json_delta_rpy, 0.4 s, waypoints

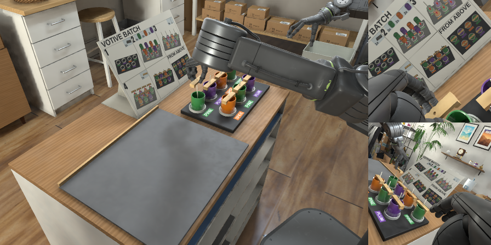R 520 -257 187, -3 44 -90, 59 73 34, 81, tips 13 -10 103, 18 89 104, 3 90 105, -11 90 102, -24 88 86. L 579 235 141, 0 1 -100, -94 -34 -1, 14, tips 13 -25 105, 20 -52 105, 6 -51 105, -8 -36 47, -18 -35 42. Base. Camera -129 807 662, 63 -46 -62, -59 -81 1

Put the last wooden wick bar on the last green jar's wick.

{"right": {"position": {"x": 0.0, "y": 0.4, "z": 0.0}, "index": {"index_x": 0.1, "index_y": 0.0, "index_z": 0.0}}, "left": {"position": {"x": -2.3, "y": -0.7, "z": -33.5}, "rotation": {"roll": 0.1, "pitch": 0.3, "yaw": -1.3}, "grip": 0.00, "thumb": {"thumb_x": 0.7, "thumb_y": -9.7, "thumb_z": -2.7}, "index": {"index_x": -0.6, "index_y": 4.0, "index_z": -1.1}, "middle": {"middle_x": -1.0, "middle_y": 6.0, "middle_z": -2.0}, "ring": {"ring_x": -0.1, "ring_y": 0.7, "ring_z": 0.8}, "little": {"little_x": 0.3, "little_y": 0.0, "little_z": -0.1}}, "base": {"forward": -0.1, "left": 0.1, "turn_left": 0.0}}
